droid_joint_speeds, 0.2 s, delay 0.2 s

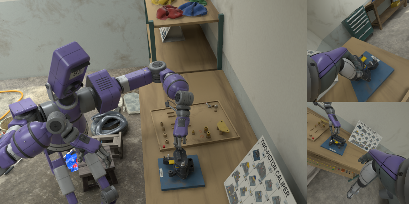R joints 130 42 -65 111 -88 81 -156, 480 -55 1089, 0 1 -100, 67 74 1, 96, tips 15 -12 123, 21 106 124, 4 106 125, -13 107 122. L joints 1 95 31 104 117 -55 -37, 478 356 941, 4 -4 -100, -70 71 -6, 3, tips 18 -38 124, 23 -53 124, 6 -59 124, -10 -42 56. Torso joints 344. Base. Camera 1479 -371 2014, -71 43 -55, 56 83 -7

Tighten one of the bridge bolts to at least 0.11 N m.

[0.00, 0.01, 0.00, 0.00, 0.00, 0.00, -0.01, 0.00, 0.000, 0.000, 0.000, 0.000, 0.000, 0.000, 0.000, 0.000, 0.000, 0.000, 0.000, 0.000, -0.71, 0.69, 0.29, -0.90, 0.71, -1.07, -1.71, 1.00, -0.007, 0.001, -0.001, 0.000, 0.000, 0.000, 0.000, 0.000, 0.000, 0.000, 0.000, 0.000, 0.000, 0.000, 0.000, 0.00]
